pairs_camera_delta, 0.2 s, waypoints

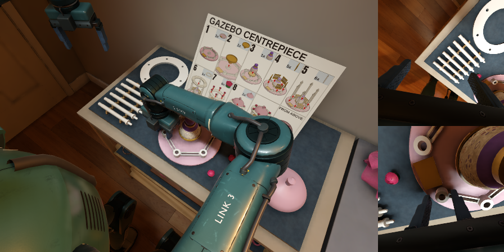R -85 19 700, 0 53 85, 81 50 -31, 38. L -317 -250 646, 0 53 85, 100 7 -5, 110. Base. Camera 647, 0 -53 -85

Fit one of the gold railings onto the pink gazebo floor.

R: position x=+0 y=-2 z=-4 | L: position x=+0 y=+0 z=+0 | base forward=+0 left=+0 turn_left=+0.0
